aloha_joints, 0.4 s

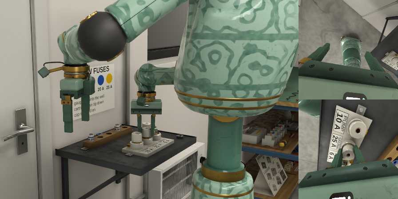R joints -9 9 -2 99 43 -108 116, 285 -274 957, 0 0 -100, 98 21 0, 34. L joints 49 33 -74 100 89 -106 97, 385 144 1096, 0 0 -100, 0 -100 0, 110. Torso joints 629. Base. Camera -4 1125 1369, 19 -96 -20, -98 -20 1
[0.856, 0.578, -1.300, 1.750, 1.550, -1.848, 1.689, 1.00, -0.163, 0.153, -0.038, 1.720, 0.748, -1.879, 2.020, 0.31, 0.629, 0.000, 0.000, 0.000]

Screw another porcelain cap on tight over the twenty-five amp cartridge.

[0.857, 0.577, -1.301, 1.751, 1.551, -1.851, 1.692, 1.00, -0.157, -0.028, 0.134, 1.723, 0.597, -1.892, 2.469, 0.45, 0.628, 0.000, 0.000, -0.001]
